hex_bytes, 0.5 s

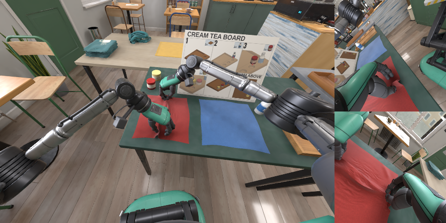R 10 407 430, -1 100 0, -99 -1 13, 0, tips 17 42 122, 23 56 124, 5 48 124, -10 43 56, -22 42 51. L -17 406 232, -1 100 1, -99 -1 12, 26, tips 15 -33 126, 24 -73 125, 7 -74 126, -10 -40 66, -21 -39 60. Base. Camera 421, 2 77 64, 100 -3 0

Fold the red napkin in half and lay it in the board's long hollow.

8048087F97F2816800FFF7FF8197FB8017F18008008008008008008008008008008078127F07D27FE7FCDD98037BE7FB800800800800800800800800800800800800800800800
